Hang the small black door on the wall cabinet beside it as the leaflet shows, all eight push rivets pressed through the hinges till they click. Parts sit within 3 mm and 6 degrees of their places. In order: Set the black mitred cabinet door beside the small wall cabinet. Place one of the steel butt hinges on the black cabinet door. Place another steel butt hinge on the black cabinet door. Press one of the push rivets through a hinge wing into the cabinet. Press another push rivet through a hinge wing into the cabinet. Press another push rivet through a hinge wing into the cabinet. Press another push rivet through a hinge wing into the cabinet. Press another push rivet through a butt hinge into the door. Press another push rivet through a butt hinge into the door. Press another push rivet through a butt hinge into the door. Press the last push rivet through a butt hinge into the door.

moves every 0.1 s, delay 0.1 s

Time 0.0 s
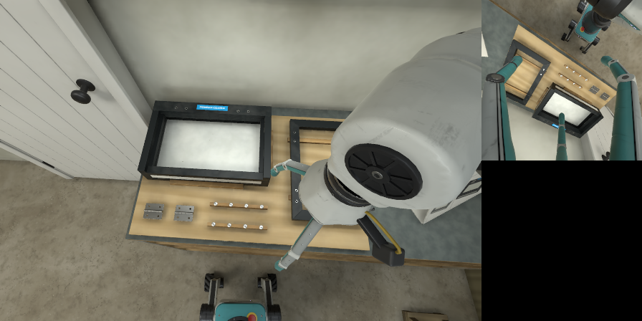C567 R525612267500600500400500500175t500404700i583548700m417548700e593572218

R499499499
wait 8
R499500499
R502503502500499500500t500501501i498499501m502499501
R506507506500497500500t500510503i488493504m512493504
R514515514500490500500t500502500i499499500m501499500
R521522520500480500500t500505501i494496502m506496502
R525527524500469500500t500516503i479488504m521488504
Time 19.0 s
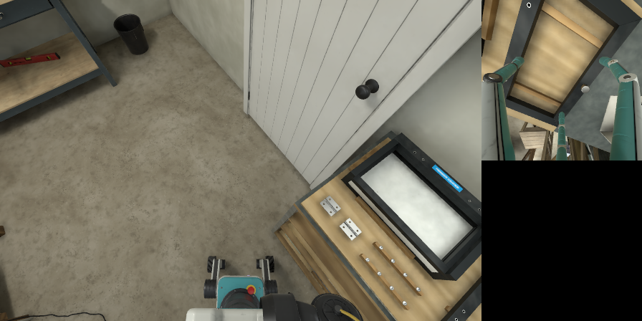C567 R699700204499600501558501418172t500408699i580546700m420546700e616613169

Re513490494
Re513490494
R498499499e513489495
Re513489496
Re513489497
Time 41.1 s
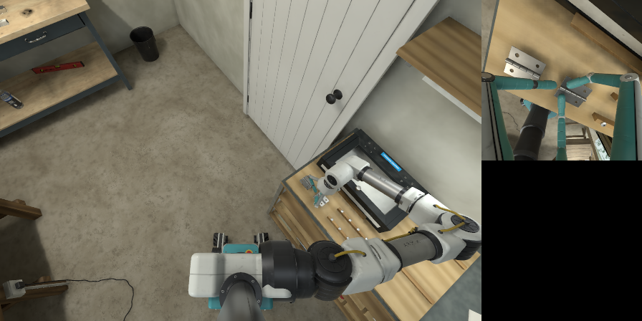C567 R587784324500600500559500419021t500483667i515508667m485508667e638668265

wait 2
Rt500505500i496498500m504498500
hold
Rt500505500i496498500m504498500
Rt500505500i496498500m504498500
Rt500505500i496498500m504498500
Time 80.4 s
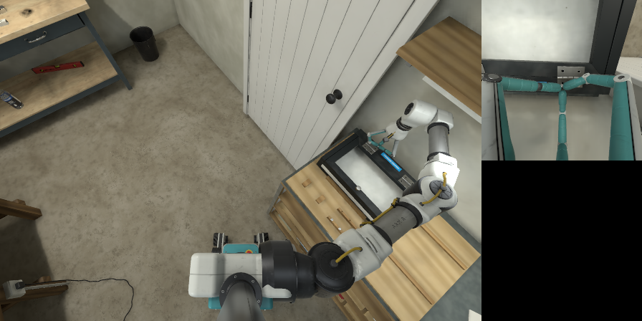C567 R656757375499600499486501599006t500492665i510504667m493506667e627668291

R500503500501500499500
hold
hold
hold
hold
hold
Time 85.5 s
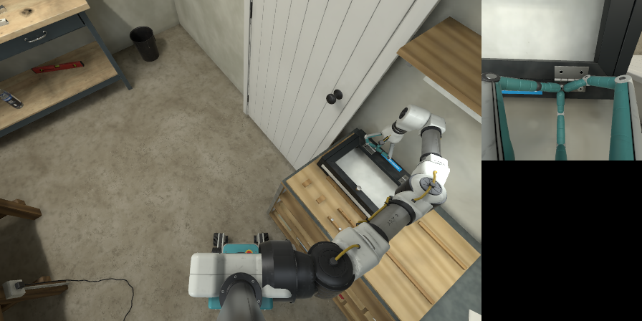C567 R658764377500600501487499599007t500491664i508507666m490503666e626672294

R493463485500498500500t500497502i504502501m498503501
R488465468500494500500t500497502i505501501
R482473452500489500500t500497502m499502501
R478484439500484501500t500498501i502500501
R476491433500480501500t500498501i501500501
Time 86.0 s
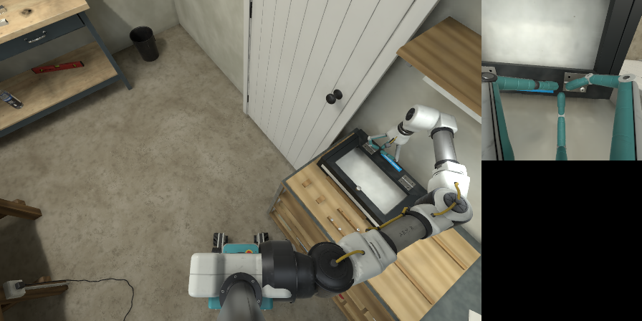C567 R654753367500600501479499598016t500486666i512508666m487507667e632666281

R475496431499478501500t500499501m500501501
R475498431499477501500
R475498431499477501500
R475499431499477501500
R475498431499477501500
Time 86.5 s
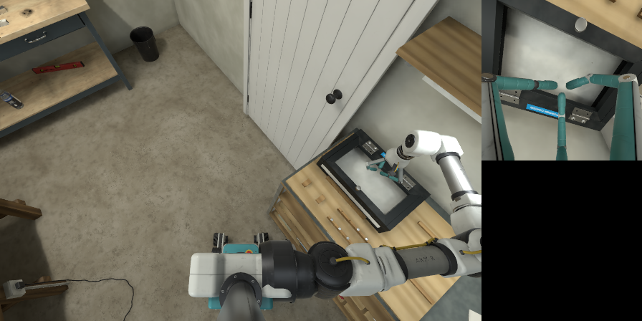C567 R645752340500600501451499587018t500485667i513508667m487508668e640660254

R475499431499477501500e498482440
R475498431499477501500e495484440
R475499431499477501500
R475499431500477501500
R475500432500477501500
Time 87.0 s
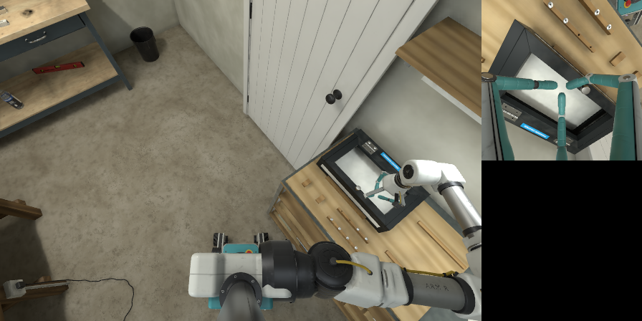C567 R637752313500600501426500567018t500485667i513508667m487508668e639653229

R475504433499478501500
R476510437499480501500e481484451
R481528448499484501500e487491469
R486544462500490500500e495498489
R491554478500494500500e504505508
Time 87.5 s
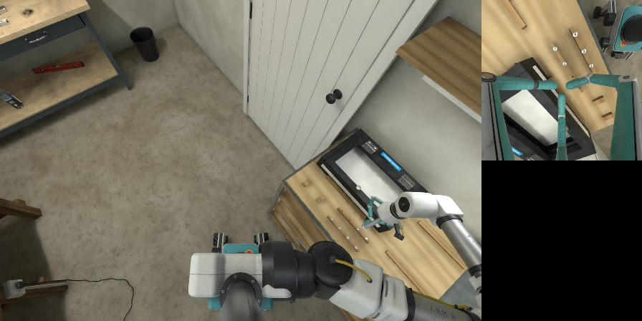C567 R629757289499600500410499544018t500485667i513508667m487508668e634645209

R495557488e509510520
R498551495e510513523
R498542498e509514522
R499530499e507510518
R498519500
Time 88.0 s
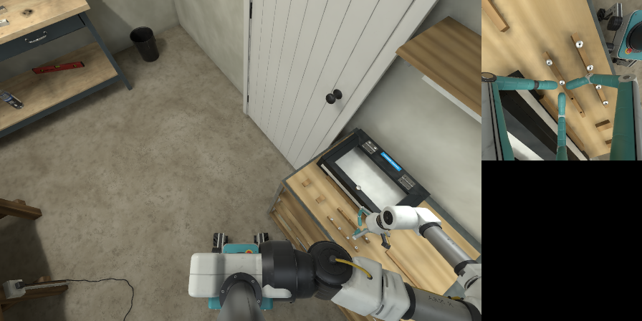C567 R627778284499600500409499541018t500485667i513508667m487508668e636648214

R499510500500500500500
hold
R498501500
hold
hold
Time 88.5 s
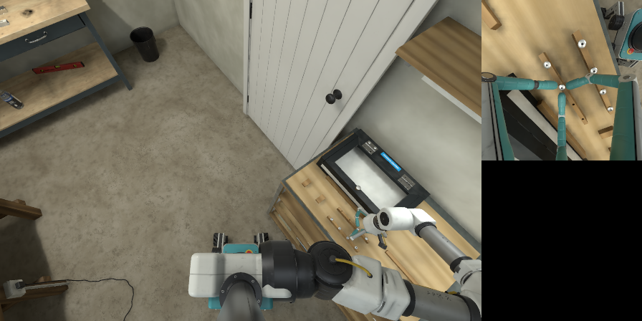C567 R627782284499600500409499541018t500485667i513508667m487508668e637650217

R499499500
hold
hold
hold
hold
R499500501
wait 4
R498499500t500505500i496497500m505497500
R498500500
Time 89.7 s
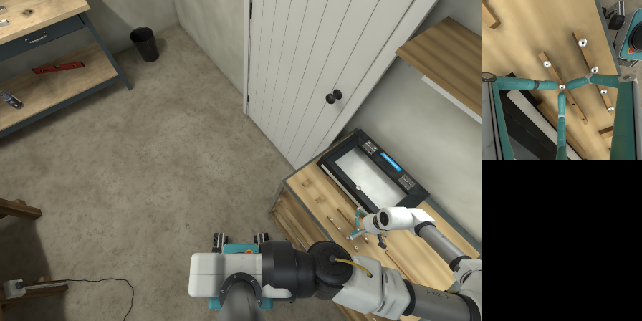C567 R627783284499600500409499541018t500485667i513508667m487508668e637650218

Rt500505500i496497500m505497500
R498499499t500505500i496498500m505497500
Rt500500501i500500501m505497500
Rt500501499i498499499m503499498
Rt500504497i494497496m505497496
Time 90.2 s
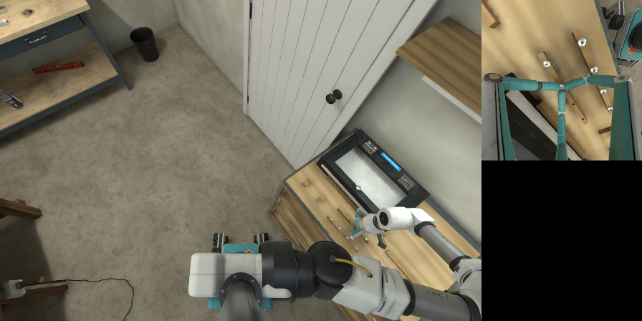C567 R627782284499600500409499541007t500490668i510505668m493504669e637650218

hold
Rt500502498i495498496m504498497
Ri495497497
Rt500502499
hold
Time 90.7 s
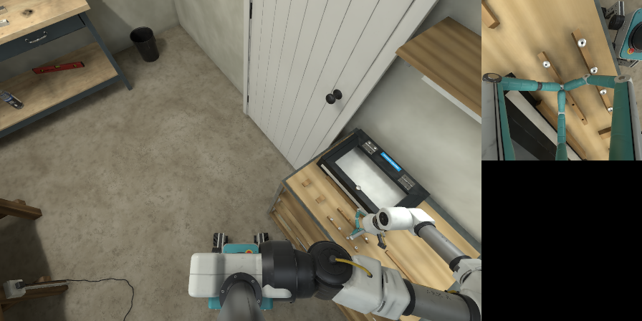C567 R627783284499600500409499541006t500491666i509505667m493504667e637650218

hold
R499495500t500507496i490494494m509496494
R499490500i490494493m510495494
R499481500t500508496i489493493m511495493
R498472499t500508495i488493492
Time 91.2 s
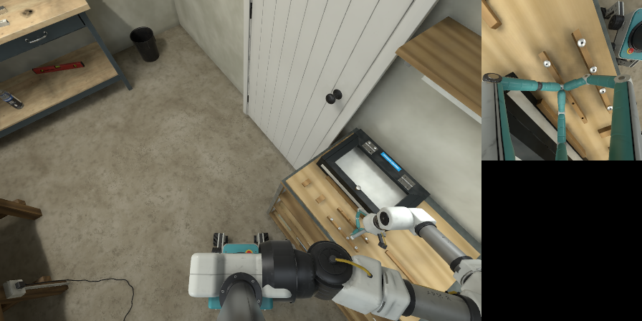C567 R627781284499600500409499541006t500491667i509505667m493504667e637650217

R498461499t500509495m512494492
R500452501i487492491m513494491e490490476
R504442505500502500500e489491475
R510439511500506500500t500510494i485491490m515493491e491494481
R520447521500512500500e498499496
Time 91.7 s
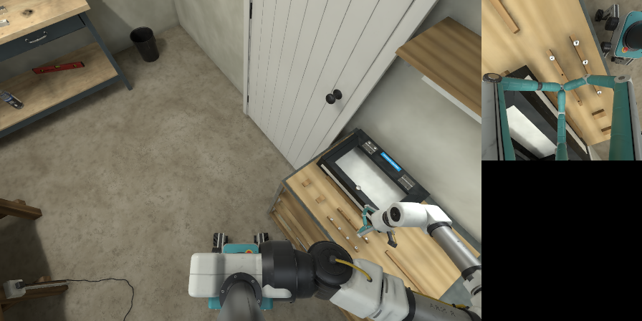C567 R628764285499600500409499542006t500491666i509506667m493504667e634646209

R531462530500518500500t500511493i484490489m516492490e505505511
R538478538500523500500t500512493i483490488m517492489e511510526
R542490542500525500500e514513535
R544496544500526500500t500513492i482489487m519491488e515514540
R544498544500526500500e514514542
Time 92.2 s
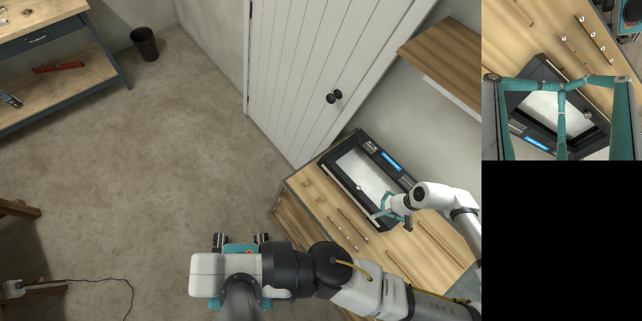C567 R641751298499600500424499565006t500491666i509506667m492504667e635646213

R544498544500526500500t500514491i481488486m520491486e513515546
R544499543500525499500t500515491i480487485m521490486e511515547
R544498543500525499500e509515547
R543499543500526499500t500516490i479486484m522490485
R543499543501526499500t500516489i478486483m523489484
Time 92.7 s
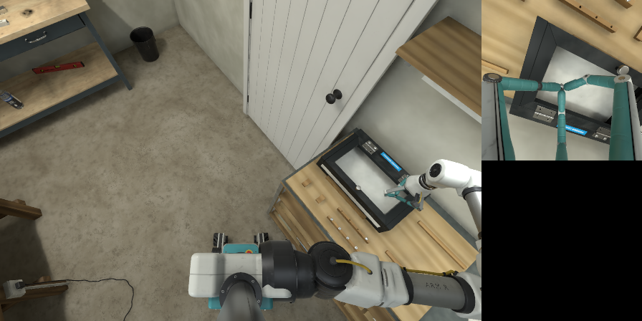C567 R659752316498600500452499587006t500491666i509506667m492504667e640653230

R544499543500525499500
R543501542500523499500
R541504541500520499500
R536509535501514498500
R528513528t500517489i478485482m524489483
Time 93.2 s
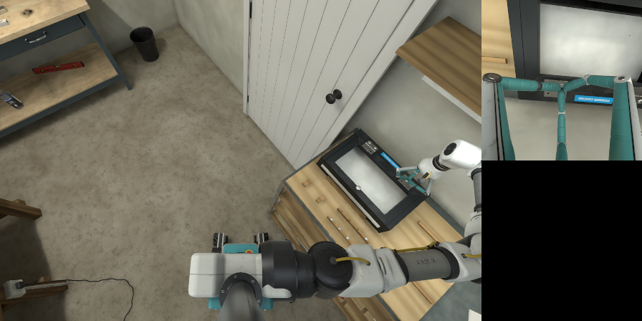C567 R677753333498600500482500598006t500491666i508506667m492504667e640659251

R518514517
R510512509
R504507503
hold
R499500499
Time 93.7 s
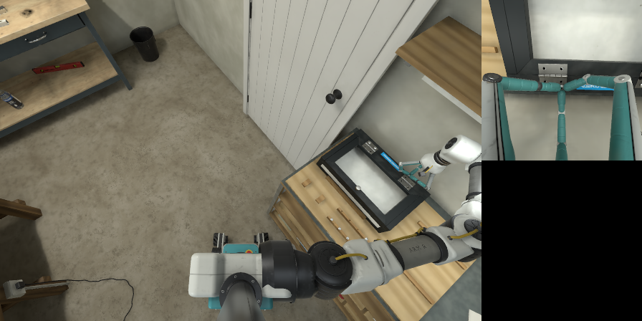C567 R684758340499600501486499599006t500491666i508506667m492504667e638664263

hold
R498499499
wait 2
Rt500516490m524490483
hold
R498498498
hold
R498498497
hold
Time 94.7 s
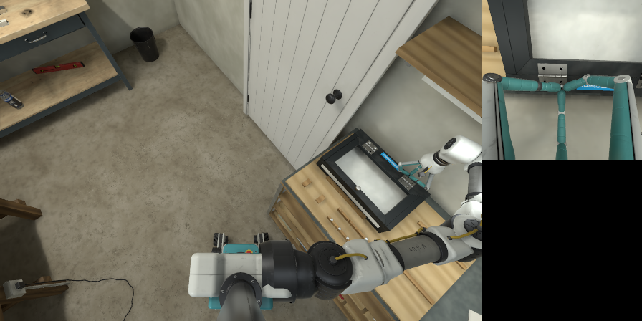C567 R684759340500600501486499599006t500491666i508506667m492504667e638664263

hold
R498498499
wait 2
R499500499i479484482m525491483
R499502500
R499504499
